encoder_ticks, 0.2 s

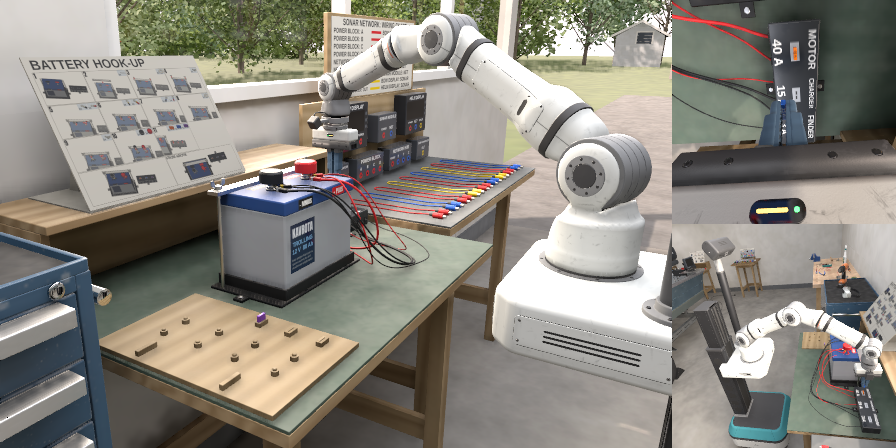R joints 20 54 59 0 67 -111, 717 -237 168, -1 1 -100, 100 1 -1, 4. Torso joints 467. Base. Camera -48 1008 487, 50 -82 -30, -85 -52 1
2274,2661,2722,2052,2814,788,4,467,0,0,2048

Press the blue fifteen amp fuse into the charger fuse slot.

2290,2743,2649,2050,2801,773,0,467,0,0,2048
